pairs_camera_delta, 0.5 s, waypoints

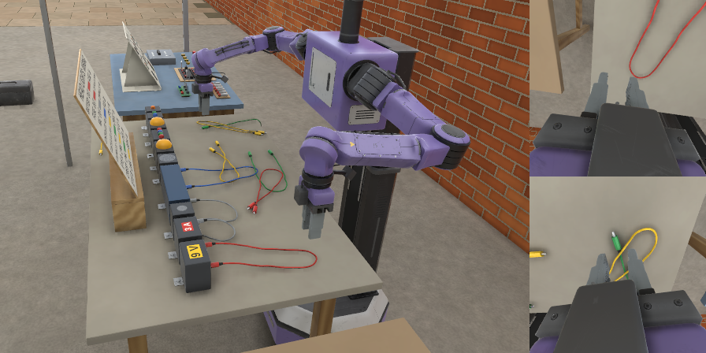R -252 -275 1933, -5 88 47, -42 -45 79, 30. L 110 122 1095, -5 88 47, -30 -46 83, 30. Base. Camera 1569, 5 -88 -47

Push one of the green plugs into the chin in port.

R: position x=-9 y=+64 z=+17 rotation rx=+0.2 ry=-7.0 rz=-3.7 | base forward=+0 left=+0 turn_left=+0.0
